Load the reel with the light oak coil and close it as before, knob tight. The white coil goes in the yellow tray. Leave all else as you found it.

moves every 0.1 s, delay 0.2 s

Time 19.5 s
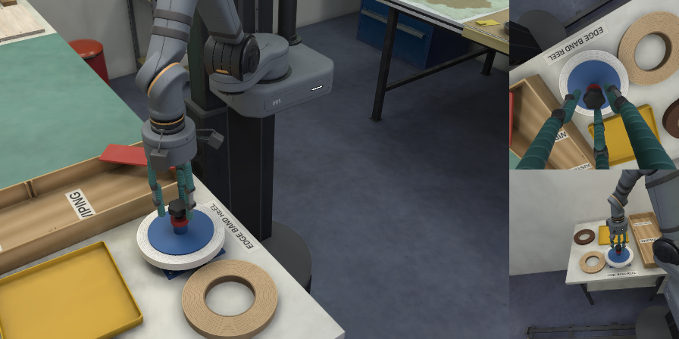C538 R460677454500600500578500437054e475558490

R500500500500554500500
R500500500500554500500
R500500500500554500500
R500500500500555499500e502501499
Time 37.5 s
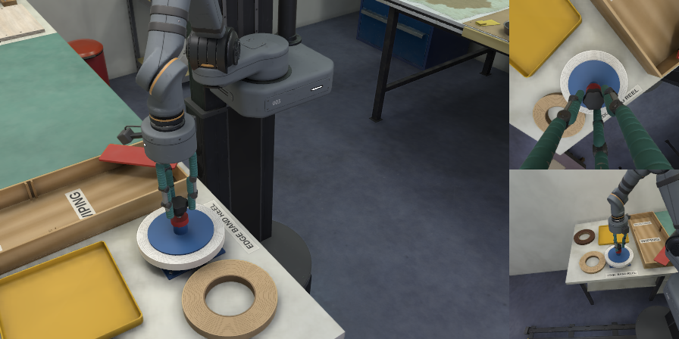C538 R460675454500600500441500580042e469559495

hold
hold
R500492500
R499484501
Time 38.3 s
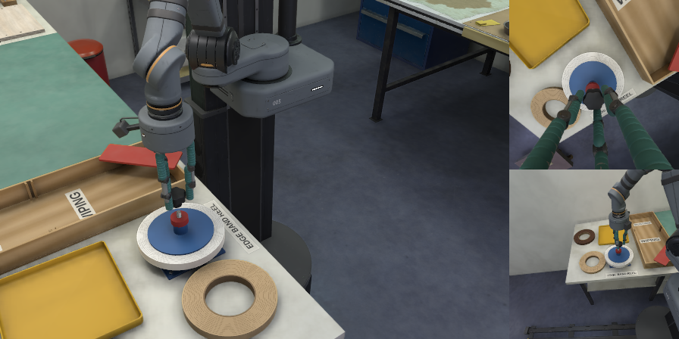C538 R459669456500600500436500577042e470557499

R464497536500521499500e481496528
R462499538501522500500e481497527
R462500539501522500500
R462501539501522500500
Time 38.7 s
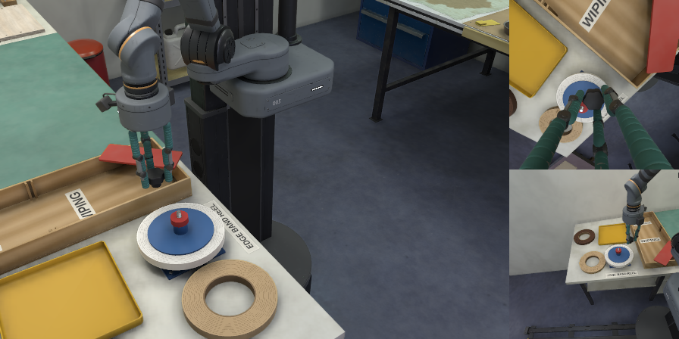C538 R445666470501600499459501591042e464554510

R463506538501522501500
R465514536501521501500
R472528529500517501500e477507497
R480540520500511501500
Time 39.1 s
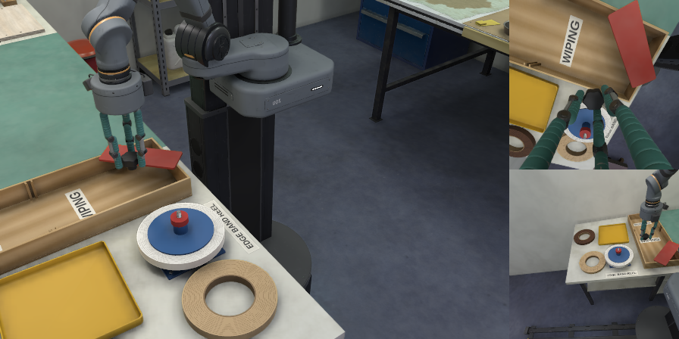C538 R429668487500600500491500600042e456554520

R489549510501506501500
R496550503
R500542500500500501500
R501532499
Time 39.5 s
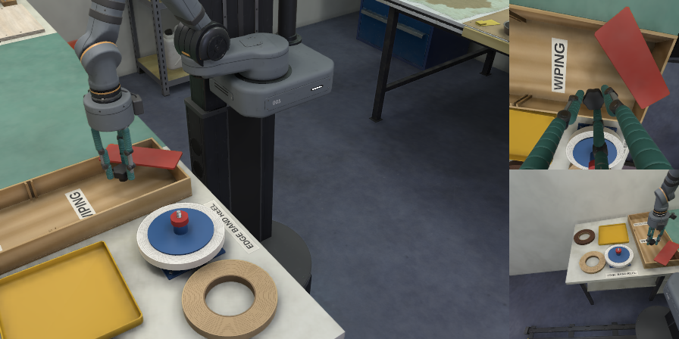C538 R422686494501600500506500600042e444559516

R501521499
R500513500500500500516
hold
hold
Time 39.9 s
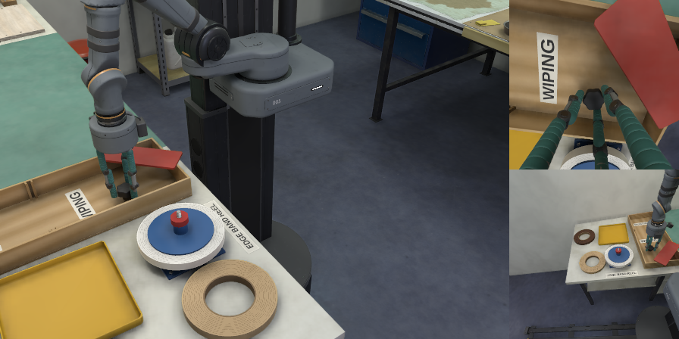C538 R422698494500600500507500600042e435568507

hold
hold
hold
hold
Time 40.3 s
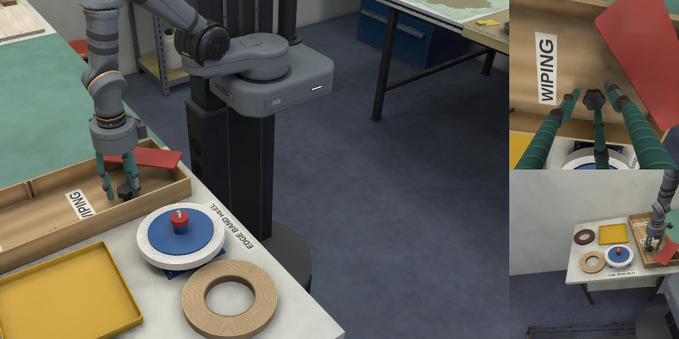C538 R422699494500600500507500600058e434569506

hold
R500494500
R501487500
R501475500
R501465499
R504457495
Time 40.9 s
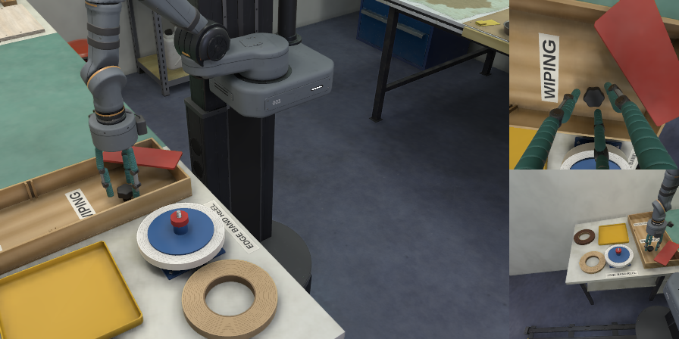C538 R422695494500600500507500600058e436567508

R510455490500500500497
R519462481
R527473471
R533486465
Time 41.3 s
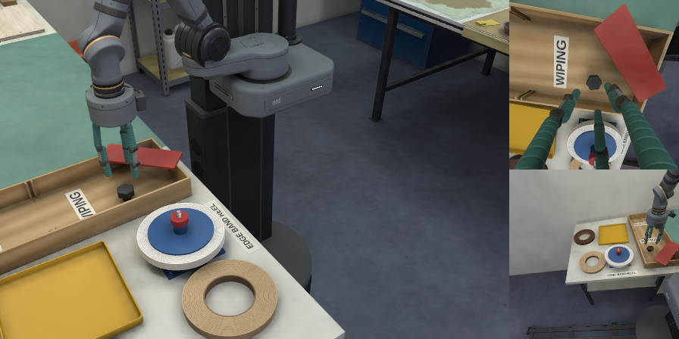C538 R425677491499600500507500600056e448557516

R536495463
R536499463
R536500463
R536500463
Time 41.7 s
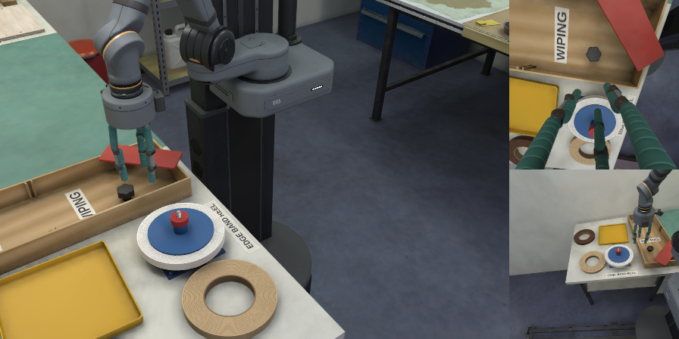C538 R439672477499600500507500600055e459554512

R535502464
R531506468
R526510473499499499500
R518517481
